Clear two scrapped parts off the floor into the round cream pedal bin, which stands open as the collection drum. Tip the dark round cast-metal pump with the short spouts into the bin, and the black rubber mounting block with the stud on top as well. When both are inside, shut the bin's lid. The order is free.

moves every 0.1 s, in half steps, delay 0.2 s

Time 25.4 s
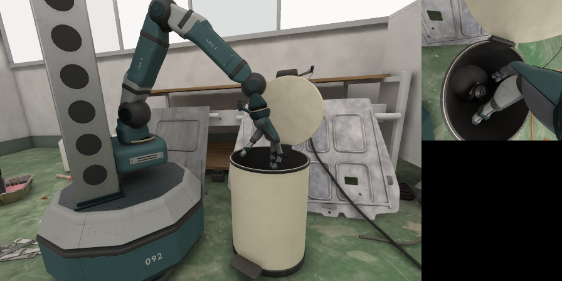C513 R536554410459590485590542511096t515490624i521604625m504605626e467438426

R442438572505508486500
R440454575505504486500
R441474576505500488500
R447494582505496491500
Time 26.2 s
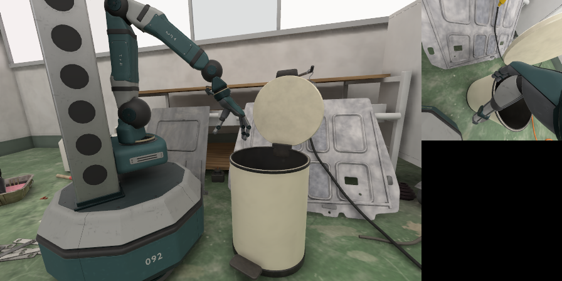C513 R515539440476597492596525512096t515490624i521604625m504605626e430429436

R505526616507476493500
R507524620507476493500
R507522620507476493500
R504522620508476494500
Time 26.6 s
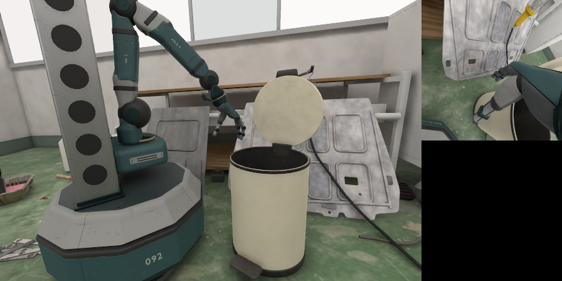C513 R515544458481598493595520525096t515490624i521604625m504605626e434429437

R498520620508476494500
R492520621507476495500
R490520621506478497500
R485520620507478498500
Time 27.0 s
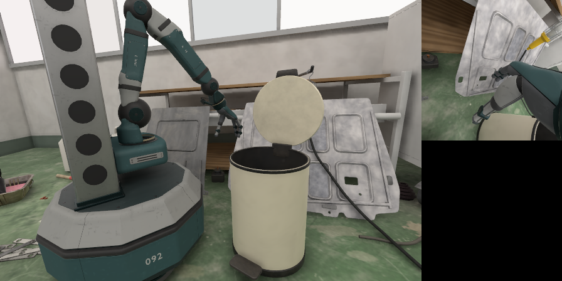C513 R517549485487599494589514544096t515490624i521604625m504605626e443430443

R480520617506480500500
R477524617507482501500
R477528617506484503500
R481534615506490505500
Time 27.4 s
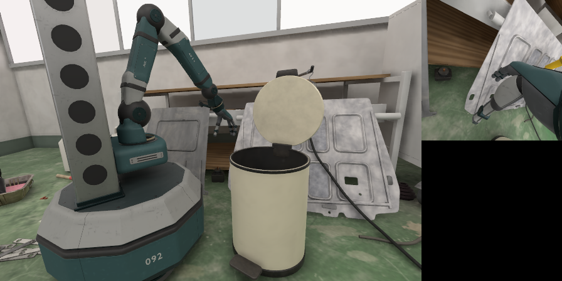C513 R514553508489599496581512557096t515490624i521604625m504605626e450433452

R488540611507496507500
R494546601507504510500
R502552589508512512500
R510554572508520515500
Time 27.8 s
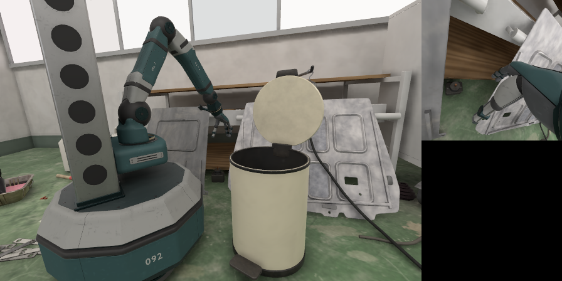C513 R511559528486599498577512562096t515490624i521604625m504605626e457439465

R514556556508526515500
R516558542509530517500
R517562532509532517500
R515564522508534515500
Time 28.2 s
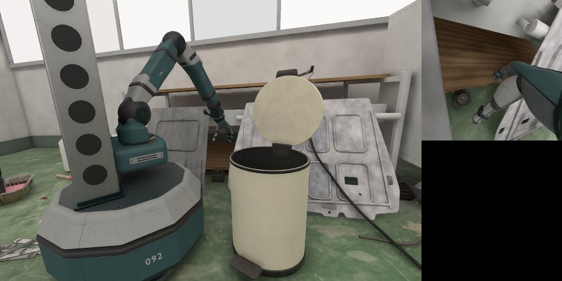C513 R513571544475597507584519550096t515490624i521604625m504605626e465448477

R512564511508534515500
R509566502508536515500
R507568495506536517500
R502572489505534515500
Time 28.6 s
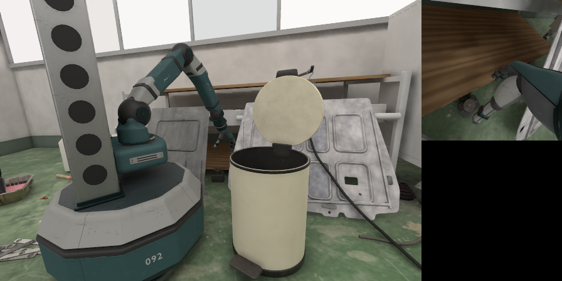C513 R515584549467592519592527530096t515490624i521604625m504605626e471458485

R499574486506534514500
R497576486505530513500
R495572487502524510500
R494562492502514507500
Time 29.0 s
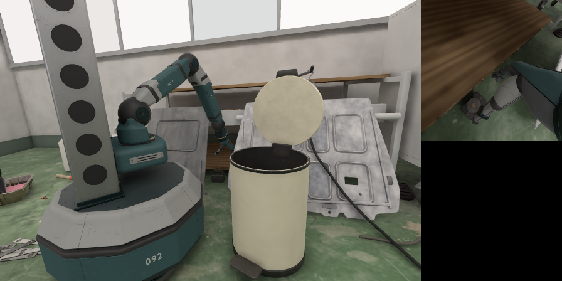C513 R515599548463587532593537507096t515490624i521604625m504605626e476468490

R497548497
R499526499501502501500
hold
hold
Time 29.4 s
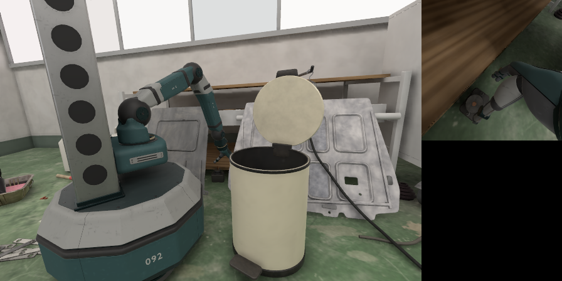C513 R514611547462585536591540499096t515490624i521604625m504605626e480477494

R493512505500498500500
R486526512500496500500
R481540515500494500500
R479542516500494500500
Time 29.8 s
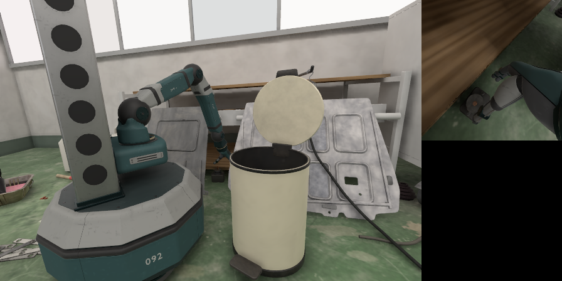C513 R513613547462585536591541500096t515490624i521604625m504605626e480478495

R478542515500496500500
R482534514501496499500
R485530511500496500500
R488524510
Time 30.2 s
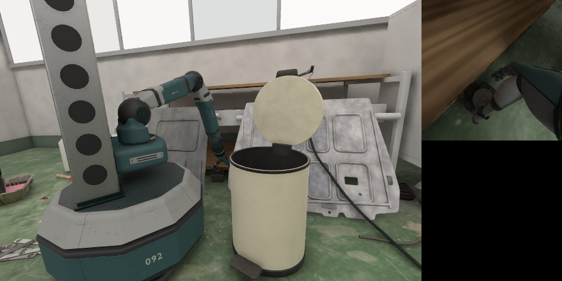C513 R509622550461585535591541503096t515490624i521604625m504605626e480486499

R495514506500498500500
R499504501
R500500500
hold
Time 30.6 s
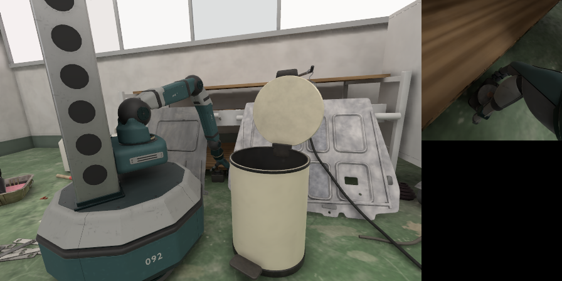C513 R507626552460585534591540505096t515490624i521604625m504605626e479490501

Rt500505501i500494501m500496500
Ri500492501
Rt500506501m500496500
Rt500499500i501496500m500496500
Rt500499500i501496500m500496500
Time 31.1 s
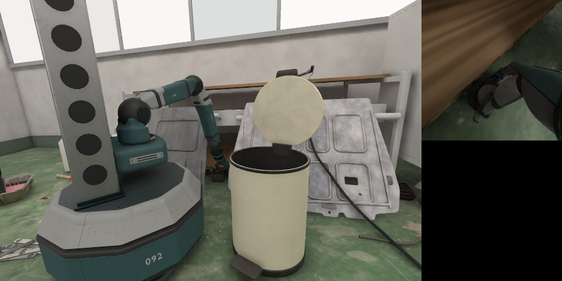C513 R507626552460585534591540505093t515492624i521598626m504602626e479490501

Ri500496500m500496500
Ri500496500m500496500
Ri500496500m500496500
Ri500496500m500495500
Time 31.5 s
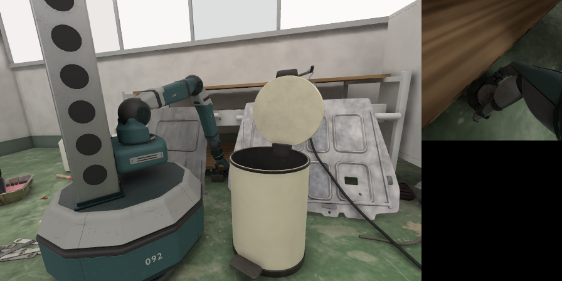C513 R507626552460585534591540505088t516492624i521593626m504598626e479490501

Ri500501500m500495500
Rm500495500
Rm500495500
Rt500503501i500499500m500500499
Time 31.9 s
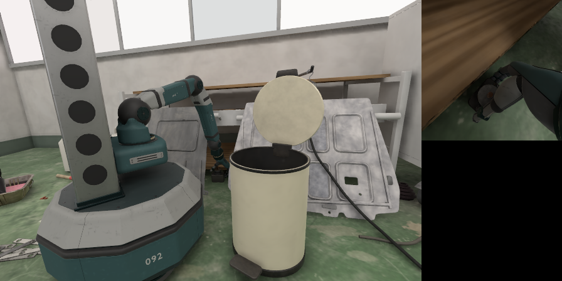C513 R507626552460585534591540505085t516491624i521591625m504592626e479490501

Rt500512502i500493500m500497499
Rt500525503i499485500m500493499
Rt501537500i499477499m500488499
Ri499478499m500488499
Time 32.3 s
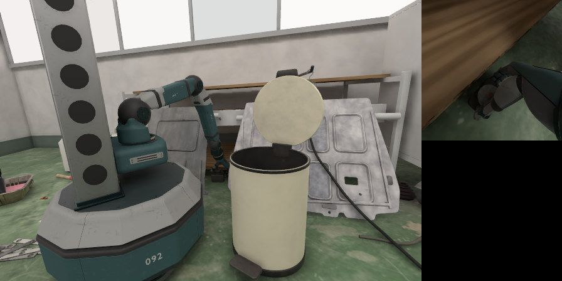C513 R507626552460585534591540505076t516498626i521590625m504589625e479490501

Rt501532498i500475498m500486499
Rt500531497i500474497m500486498
hold
Ri499474497
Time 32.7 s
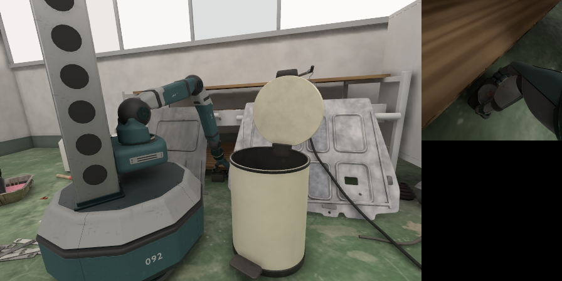C513 R507626552461585534591540505068t517505626i521588626m504588625e479490501

R496500502
R503488497500502500500
R507476493
R511460488499504501500
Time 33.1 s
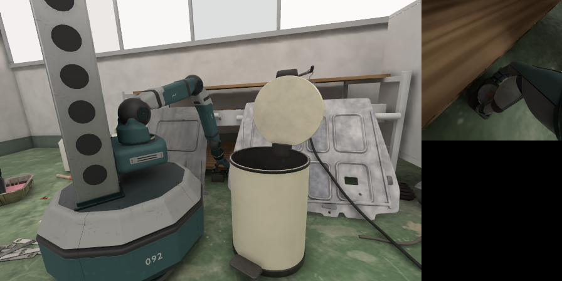C513 R507626552460585534591540505066t517506625i521587626m504587625e479490501

R511452485497504503500
R516436479496504504500
R516424477494504503500
R513412482496500502500
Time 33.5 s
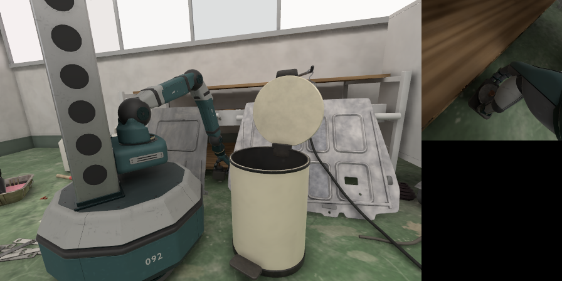C513 R509619549461585534591541502064t514508625i521586626m504586625e480484498

R508408494497496500500
R505398507501492496500
R502392515505488491500
R499388516509484484500t504527498m501487497
